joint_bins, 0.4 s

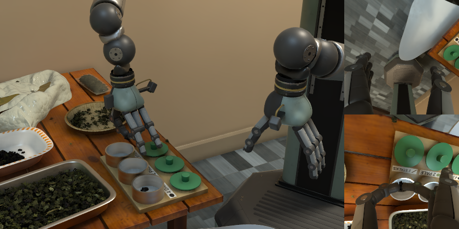R joints 44 61 -70 94 -66 -18 40, 448 -354 66, 2 9 -100, 26 96 9, 4, tips 0 -13 129, 23 90 139, 0 9 129, -23 83 143. L joints 11 -4 -24 104 2 -115 113, 474 58 163, 0 0 -100, 0 -100 0, 126, tips 0 76 145, 23 -74 147, 0 -74 147, -23 -74 147. Torso joints 639. Base. Camera 1357 344 724, -75 -47 -46, -53 85 0

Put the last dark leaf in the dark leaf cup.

157 71 117 73 111 134 62 0 128 128 128 128 128 128 128 128 128 128 128 128 128 128 128 128 128 128 128 255 128 128 128 128 128 128 128 128 128 128 128 128 128 128 128 128
